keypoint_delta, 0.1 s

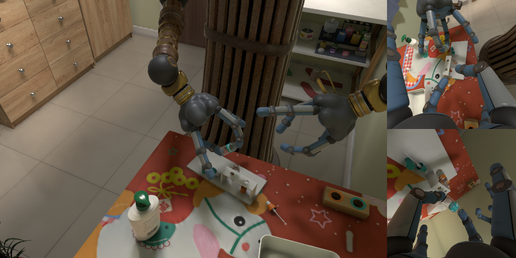R 98 618 574, 64 67 -38, 62 -74 -25, 52, tips 0 -34 179, 121 0 175, 0 37 179, -121 0 175. L 245 561 555, -74 67 10, -6 -21 98, 32, tips 0 26 179, 146 0 157, 0 -26 179, -146 0 157. Base. Camera 762, 0 69 72, 100 0 0

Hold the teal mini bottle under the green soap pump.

R480504495541467496510478507t500508496i500500500m500488495r500500500 L457492500499499503501501494t500500500i500500500m500500500r500500500 B500500500
